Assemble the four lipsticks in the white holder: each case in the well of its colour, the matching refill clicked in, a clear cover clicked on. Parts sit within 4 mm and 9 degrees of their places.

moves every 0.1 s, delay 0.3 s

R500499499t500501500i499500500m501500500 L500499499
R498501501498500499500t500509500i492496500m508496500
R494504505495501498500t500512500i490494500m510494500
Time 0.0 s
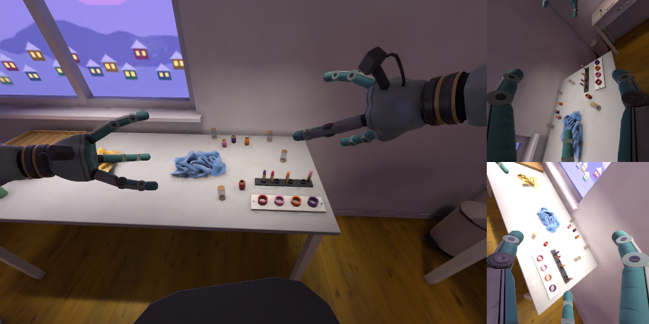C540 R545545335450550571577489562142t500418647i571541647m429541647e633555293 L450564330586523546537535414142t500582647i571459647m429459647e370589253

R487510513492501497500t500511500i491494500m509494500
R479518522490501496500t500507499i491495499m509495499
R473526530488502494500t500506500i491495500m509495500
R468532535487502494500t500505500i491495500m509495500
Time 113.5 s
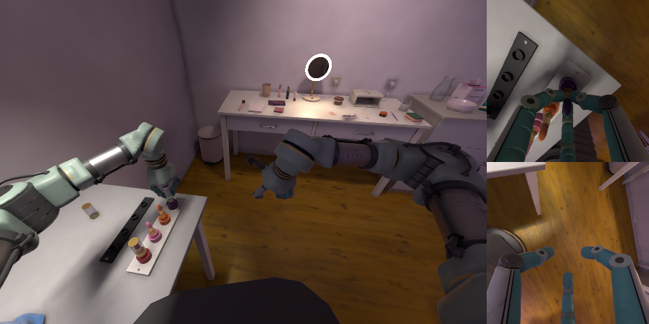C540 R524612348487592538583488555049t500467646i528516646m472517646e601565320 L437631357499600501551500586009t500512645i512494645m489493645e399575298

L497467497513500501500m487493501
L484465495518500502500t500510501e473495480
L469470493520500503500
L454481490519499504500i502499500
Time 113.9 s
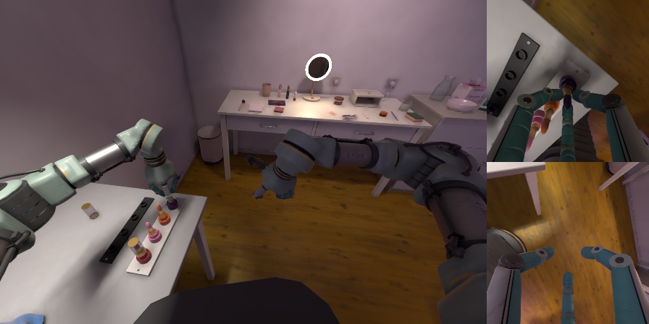C540 R524612348487592538583488555049t500467646i528516646m472517646e601565319 L437627357499600503551498586022t500519645i517491645m484491646e398573297

L445489490518499506500i501499500
L441496490514499507500t500501500
L440500491510499507500
L441503491505499507500
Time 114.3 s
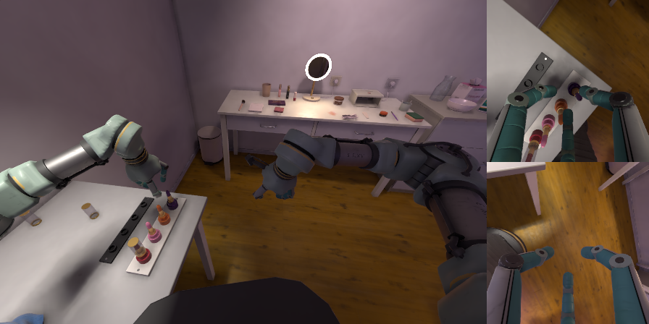C540 R524612348487592538583488555049t500467646i528516646m472517646e601565320 L427616356495596527551480584042t500529646i525486646m475485646e385571287

L441505491501499506500
L441507492496499504500
L441510492491499501500
L442512493487499498500
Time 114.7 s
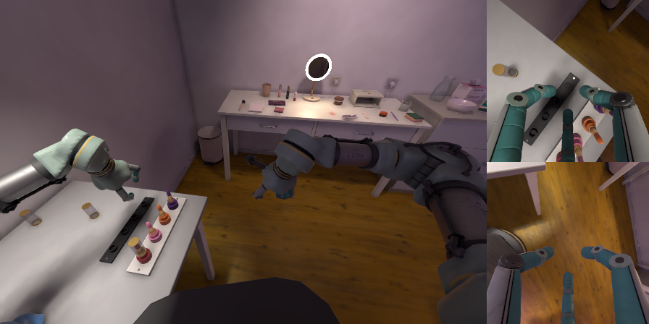C540 R524612348487592538583488555049t500467646i528516646m472517646e601565320 L405616353486591540552472581043t500530646i525485646m474485646e374572271

L445513494484499496500
L453515495482500493500
L463515496481500491500
L476514497482500490500
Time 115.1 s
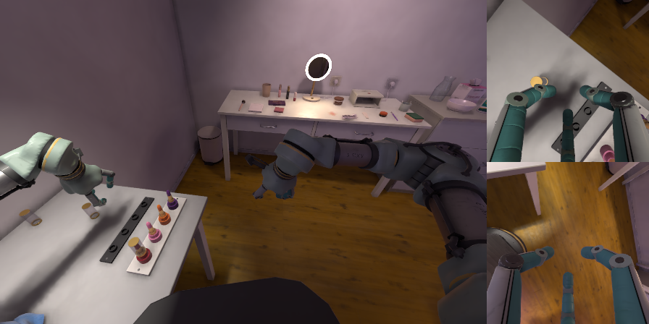C540 R524612348488592538583488555049t500467646i528516646m472517646e601565320 L383620349484594531552481584043t500530646i525485646m474485646e370570264

L487510499485500491500
L496505499491500494500
hold
hold
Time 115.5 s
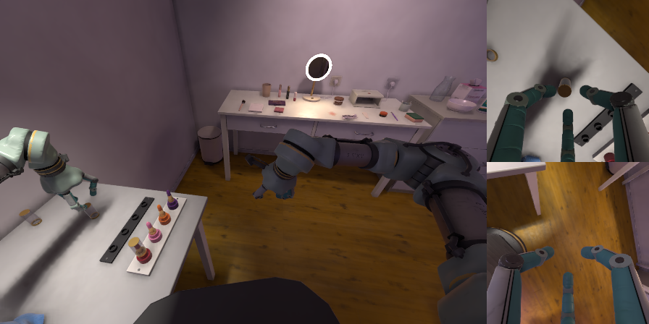C540 R524612348488592538583488555049t500467646i528516646m472517646e601565320 L368627347495600508550495586043t500530646i525485646m474485646e374568271

hold
hold
hold
hold
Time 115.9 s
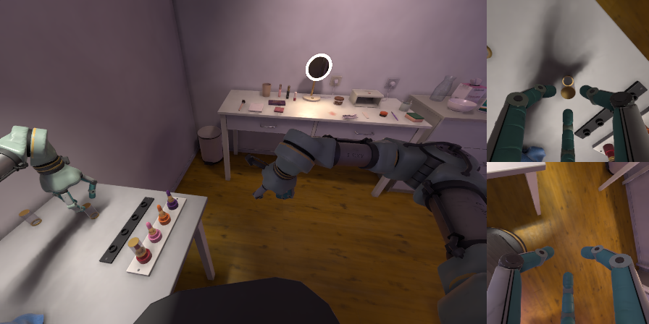C540 R524612348488592538583488555049t500467646i528516646m472517646e601565319 L367628347501600500550500587043t500530646i525485646m474485646e377567276

hold
L501502499
L501507499
L501513500
L502517500
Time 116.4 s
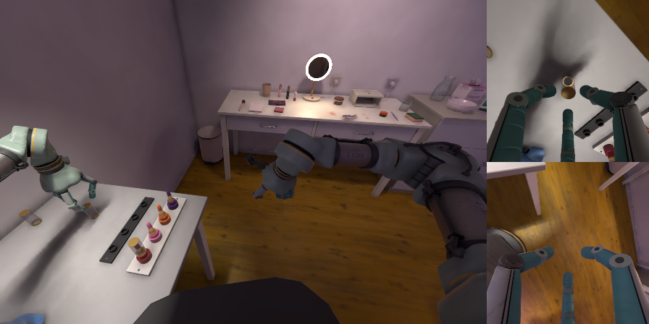C540 R524612348488592538583488555049t500467646i528516646m472517646e601565320 L367628347500600500550500587043t500530646i525485646m474485646e377567276

L502516499
L501512499
L501506498
hold
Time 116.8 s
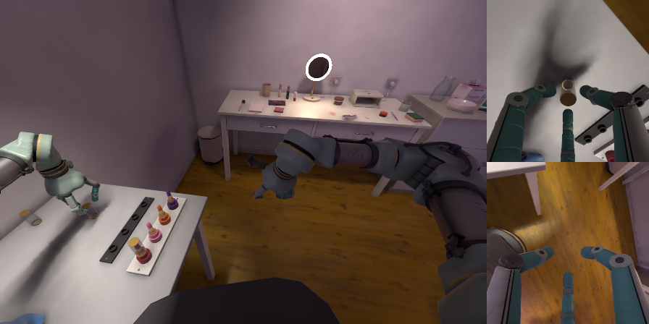C540 R524612348488592538583488555049t500467646i528516646m472517646e601565320 L367634347500600500550500587043t500530646i525485646m474485646e378570277

hold
hold
hold
hold
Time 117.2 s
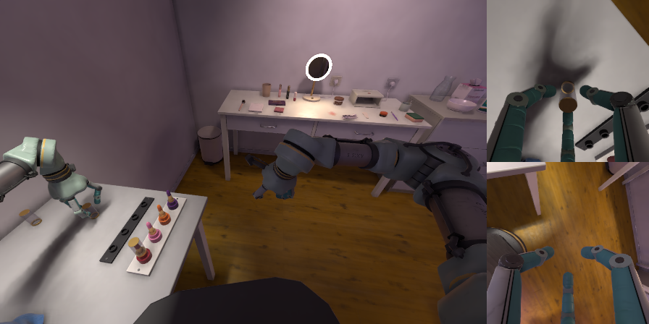C540 R524612348488592538583488555049t500467646i528516646m472517646e601565320 L367637347500600500550499587043t500530646i525485646m474485646e378572277

hold
Lt500493500i493504500m507504500
L501497499499500501500t500489500i490506500m510506500
Lt500489500i490506500m510506500
L502497499501500501500t500497499i495503498m505503498
L501492498506500504500t500488494i484509491m516509491
L503484497511500507500t500480489i476514483m525514483
L509471495515500510500t500479489i475514483m525515483
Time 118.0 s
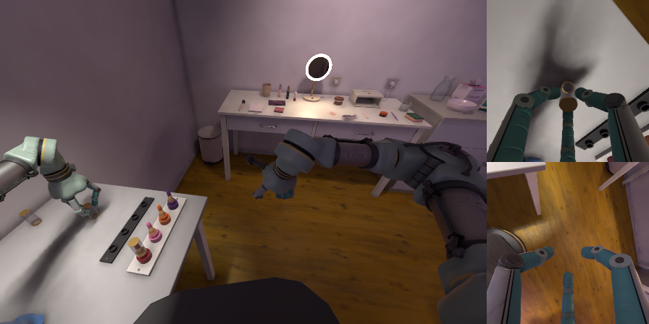C540 R524612348488592538583488555049t500467646i528516646m472517646e601565320 L367636347500600499550501587025t500520646i518490647m482490647e378571278

L518460492517500510500m525515483e480496467
L531456487518500510500
L542459483517500508500
L552466481515501506500t500477487i472516480m529517479
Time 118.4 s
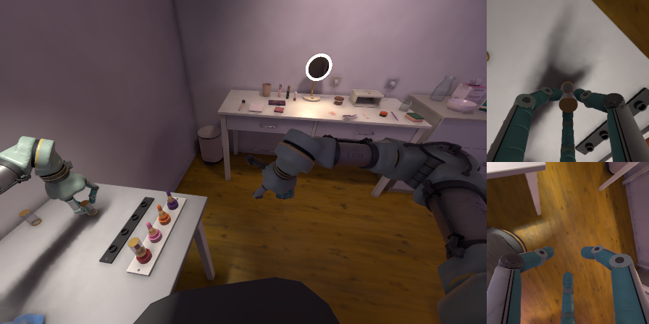C540 R524612348488592538583488555049t500467646i528516646m472517646e601565319 L368632347492599511550495586021t500519645i515491645m484491645e373571269

L557472480512501503500t500474484i469518476m532518475
L559477479508501500500t500472482i467519473m534520472
L559481479504501497500
L560484479499501494500t500473483
